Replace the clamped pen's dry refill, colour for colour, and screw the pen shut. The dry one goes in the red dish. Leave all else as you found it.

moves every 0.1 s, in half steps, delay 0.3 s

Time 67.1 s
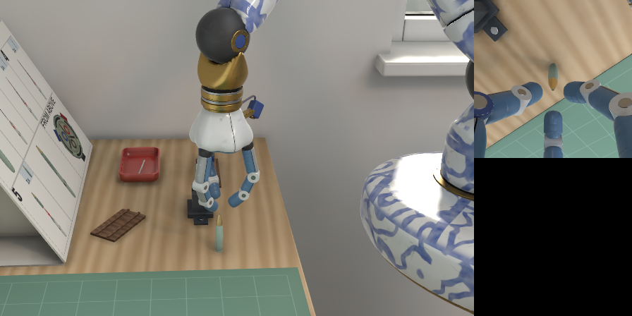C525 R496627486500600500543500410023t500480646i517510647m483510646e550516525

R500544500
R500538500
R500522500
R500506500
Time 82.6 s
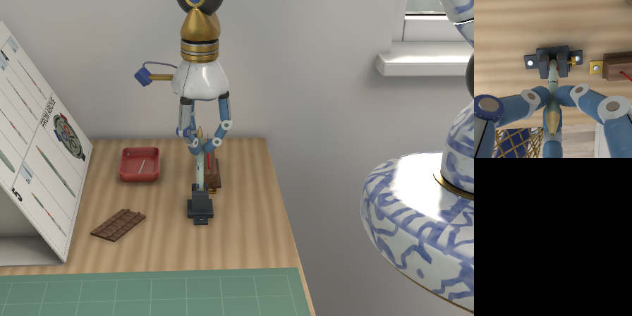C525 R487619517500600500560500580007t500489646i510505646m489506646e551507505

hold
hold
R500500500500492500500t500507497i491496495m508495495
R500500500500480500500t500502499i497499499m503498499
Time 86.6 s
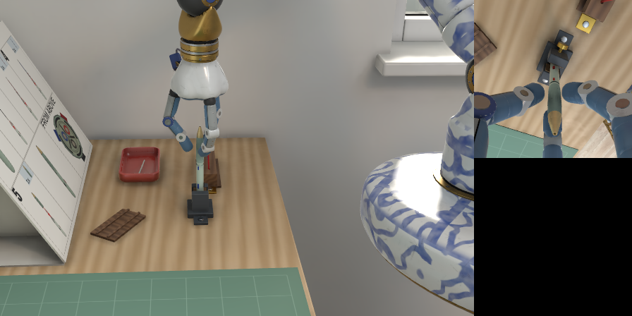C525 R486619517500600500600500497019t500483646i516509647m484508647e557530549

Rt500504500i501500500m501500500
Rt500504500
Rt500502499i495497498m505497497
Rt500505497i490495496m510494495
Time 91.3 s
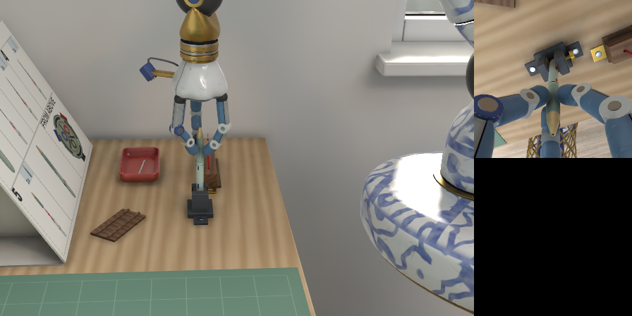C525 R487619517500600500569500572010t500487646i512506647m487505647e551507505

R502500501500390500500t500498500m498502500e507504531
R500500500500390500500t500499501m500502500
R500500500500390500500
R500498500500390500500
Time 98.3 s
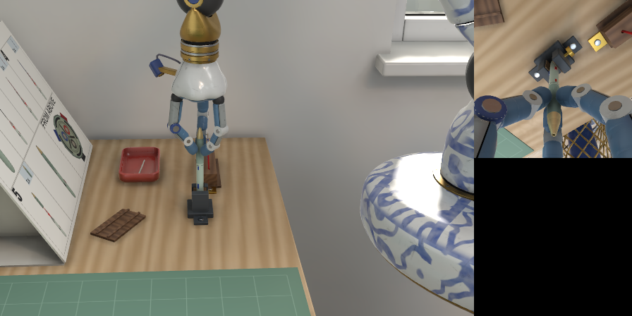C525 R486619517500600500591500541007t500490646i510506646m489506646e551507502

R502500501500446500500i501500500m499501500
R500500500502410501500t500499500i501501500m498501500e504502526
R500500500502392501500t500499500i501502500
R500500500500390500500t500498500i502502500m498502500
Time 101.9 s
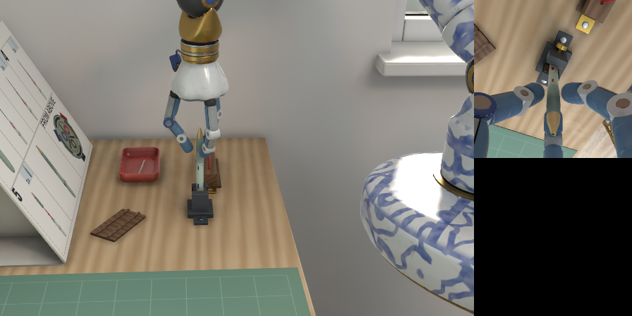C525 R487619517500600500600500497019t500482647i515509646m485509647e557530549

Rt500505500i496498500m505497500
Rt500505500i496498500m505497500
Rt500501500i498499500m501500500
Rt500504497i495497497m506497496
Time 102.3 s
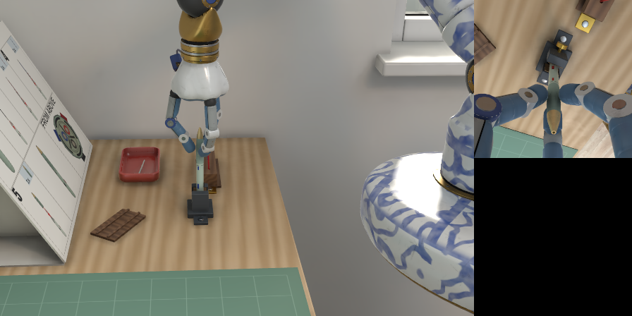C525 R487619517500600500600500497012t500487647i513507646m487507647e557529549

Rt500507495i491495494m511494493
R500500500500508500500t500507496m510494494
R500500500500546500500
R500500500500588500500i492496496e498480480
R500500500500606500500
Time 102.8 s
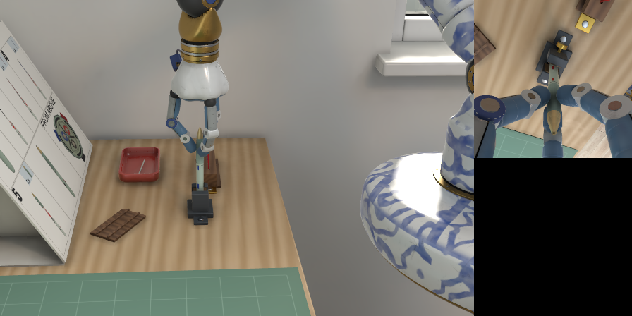C525 R487619517500600500600500497008t500489646i511506646m489506647e557529549

R500498500500610500500t500508497i490496495m510494494
R500498500500612500500t500508496i488495494m511492493
R500500500500610500500t500509496m512492493
R500500500500612500500i487495493m511492493e497476470
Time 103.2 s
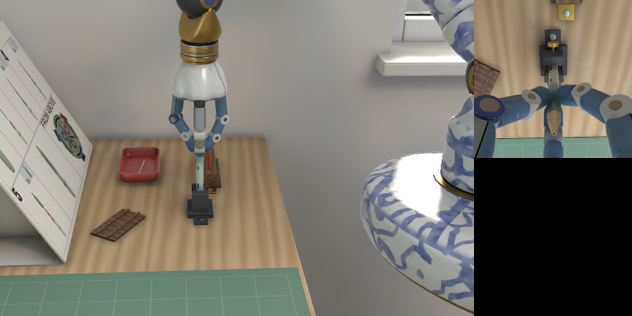C525 R487619517500600500584500446007t500489646i511505646m490506646e557526545

R500498500499612502500
R500500500499610502500
R501500498500610500500
R499500497500610500500
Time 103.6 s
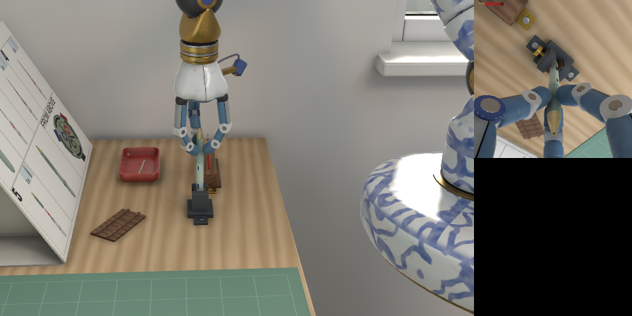C525 R487619517500600500516500401007t500489646i511505646m490506646e556519537

R498500499500612500500
R500498500498610499500e496486474
R498500499500610500500
R498500499500610500500
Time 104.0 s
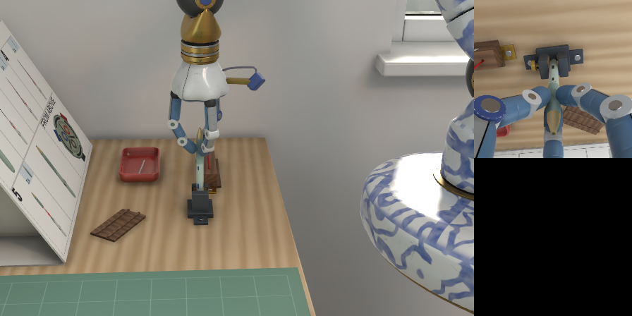C525 R487619517500600500438500422007t500489647i511505646m490506646e556514529

R498500499499612502500
R498500499499612502500
R500500500500610500500t500510495i488497494m510492494
R498500499500610500500e495494475
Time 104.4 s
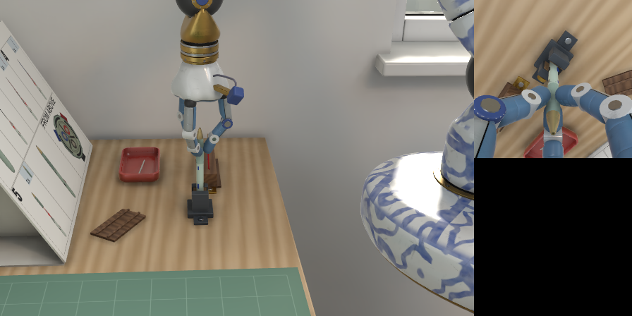C525 R487619517501600500400501493007t500489647i511505646m490506646e554511523

R498500499500610500500i487499494m508489494
R500500500500612500500i487501494m508488493
R500500500500612500500
R500500500500610500500t500510494i488503495m507485493
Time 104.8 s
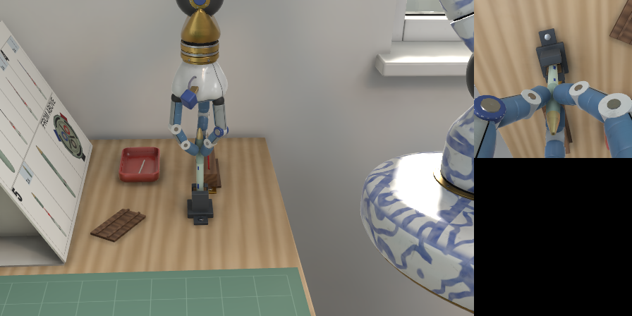C525 R487619517500600500428500569007t500489647i511502645m491508646e553509516

R502500501500612500500i488504496m506483493
R502500501500612500500t501507496i491506498m503486496
R503500499500612500500t501508496i491505498m504485495
R503500499500612500500t501509496i489505497m505483494
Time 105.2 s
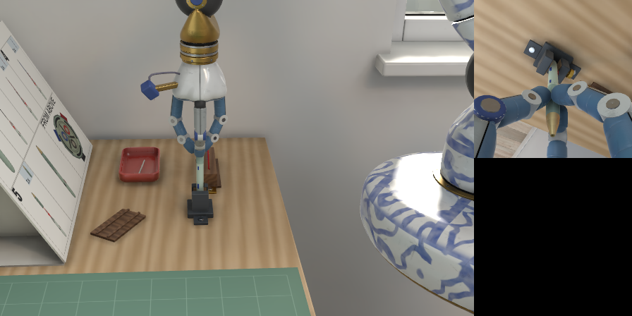C525 R486619517500600500502500600006t500489646i510501645m493510646e552508510

R501500498500604500500t501511495i488503495m505482493e497500482
R501500498500564500500t501511495i489499495
R501500498500524500500t501511495
Rt501511494i493495496
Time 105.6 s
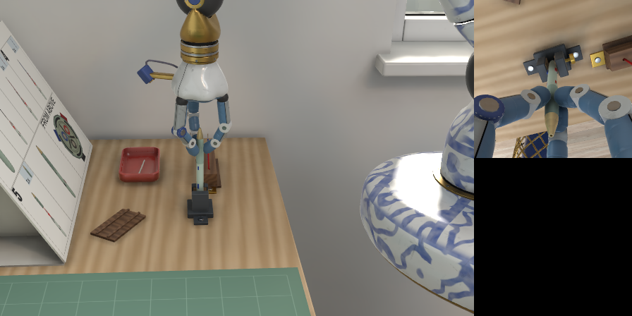C525 R487619517500600500576500565007t500488646i509506646m493510646e551507504

hold
Rt501509495i495497497m506491495
Rt500503499i498499499m501496499
Rt500499500i500501500m499500500
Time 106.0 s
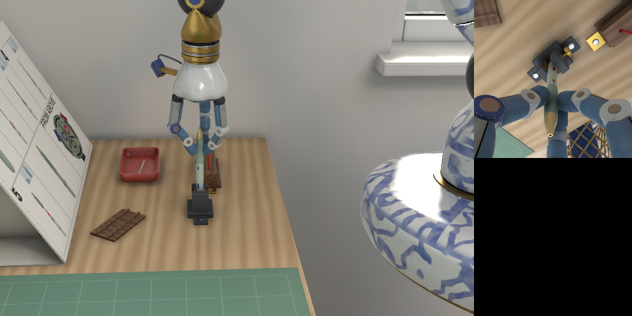C525 R487619518500600500592500540006t500488647i507508645m494509646e551507503

Rt500498500i500501499m497499500
Rt500498500i501501499m497500500
Rt500498500i501501499m496500500
Rt500494500i505502500m493501500
Rt500490500i513505501m488502501
Rt500490500i513504501m489502501
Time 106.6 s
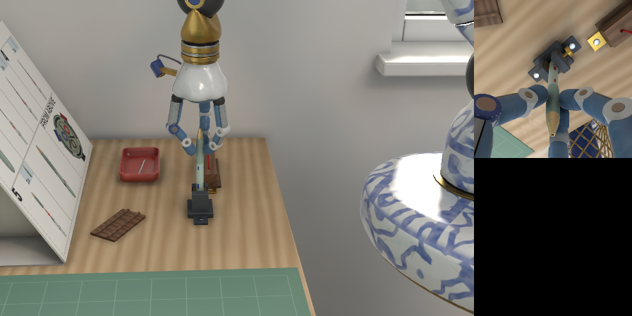C525 R487619517500600500591500540012t500486647i509510645m492512646e551507503

Rt500494500i508502501m492501501
Ri503500501m496500500
hold
R500496500
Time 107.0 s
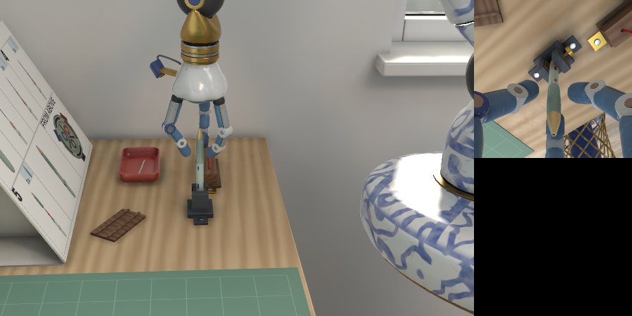C525 R487619517500600500591500541032t500476647i520513646m481513646e551507503

R500474500m499500500
R500450500
R500434500
R500424500
R502422501
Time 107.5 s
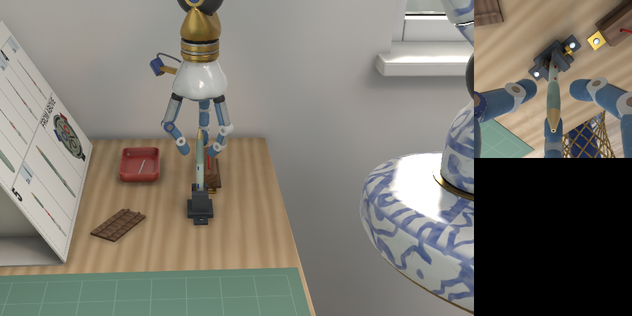C525 R487617517500600500591500541034t500475647i522513647m479513646e552506503

R500424500
R500440500
R500458500
R500478500
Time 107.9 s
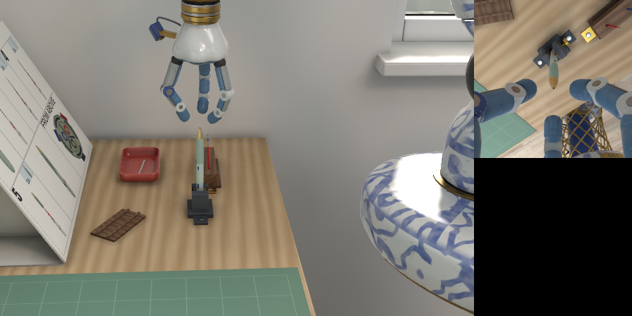C525 R487602517499600500591501541035t500475647i522513647m478513646e559502501

hold
hold
hold
hold
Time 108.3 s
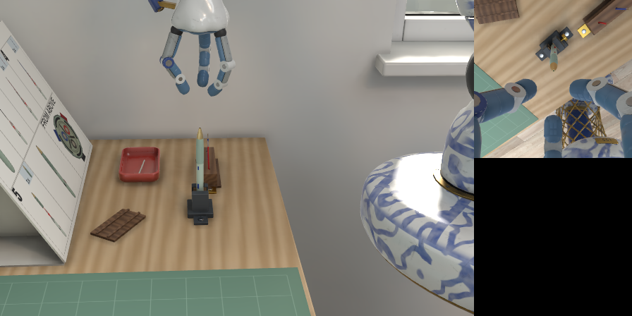C525 R487592517500600500591500541035t500475647i522513647m478513646e562500500

hold
hold
hold
hold
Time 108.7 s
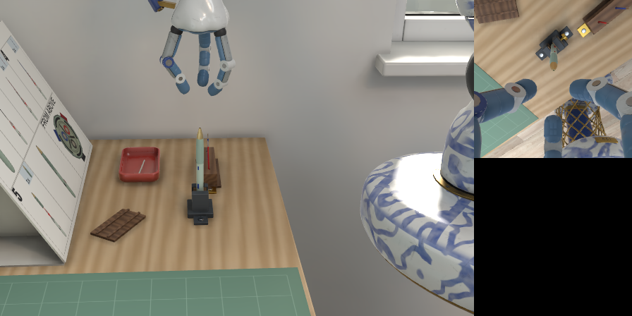C525 R487592517500600500591500541035t500475647i522513647m478513646e562501500

hold
hold
hold
hold
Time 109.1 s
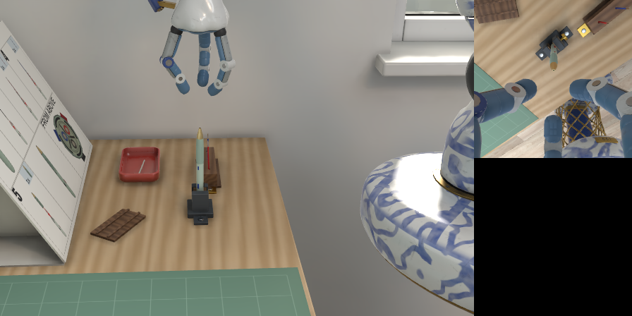C525 R487592517500600500591500541035t500475647i522513647m478513646e562501500

done
